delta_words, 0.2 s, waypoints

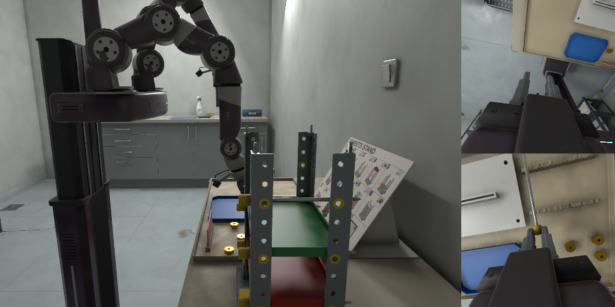R 84 374 920, 38 92 0, 0 0 -100, 16. L -49 57 1374, -1 100 0, 0 0 -100, 34. Base. Camera 444, 0 20 98, 100 1 0

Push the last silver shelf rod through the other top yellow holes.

R left 26 up 43 near 14 tipaway 0 close 16 L right 0 B500500500
